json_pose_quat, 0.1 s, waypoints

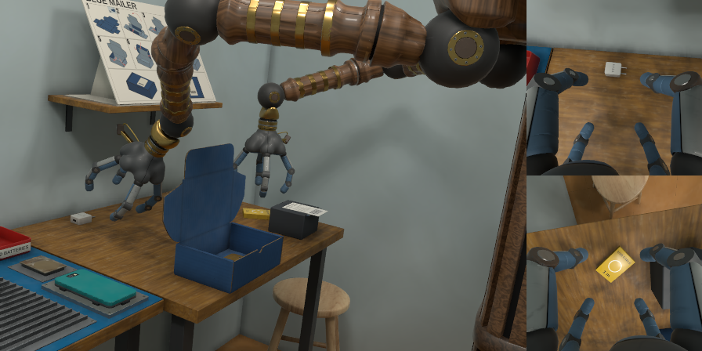R 720 -286 899, 0 0 -100, -60 80 0, 126, tips 0 -73 179, 72 0 179, 0 72 179, -72 0 179. L 904 151 896, 59 6 -80, 63 -66 42, 125, tips 0 73 179, 72 0 179, 0 -72 179, -73 0 179. Base. Camera -119 1210 1309, 48 -85 -21, -86 -50 11
{"right": {"position": [0.720, -0.286, 0.899], "rotation": [0.000, -0.314, 0.949, 0.001], "gripper": 0.126, "thumb": [0.000, -0.073, 0.179], "index": [0.072, 0.000, 0.179], "middle": [0.000, 0.072, 0.179], "ring": [-0.072, 0.000, 0.179]}, "left": {"position": [0.904, 0.151, 0.896], "rotation": [0.104, 0.860, 0.402, 0.295], "gripper": 0.125, "thumb": [0.000, 0.073, 0.179], "index": [0.072, 0.000, 0.179], "middle": [0.000, -0.072, 0.179], "ring": [-0.073, 0.000, 0.179]}, "base": [0.000, 0.000, 0.000]}

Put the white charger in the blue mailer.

{"right": {"position": [0.720, -0.285, 0.899], "rotation": [0.002, -0.317, 0.949, 0.001], "index": [0.073, 0.000, 0.179], "middle": [0.000, 0.073, 0.179], "ring": [-0.073, 0.000, 0.179]}, "left": {"position": [0.972, 0.155, 0.899], "rotation": [0.130, 0.838, 0.392, 0.356], "gripper": 0.126, "index": [0.073, 0.000, 0.179], "middle": [0.000, -0.073, 0.179], "ring": [-0.072, 0.000, 0.179]}}
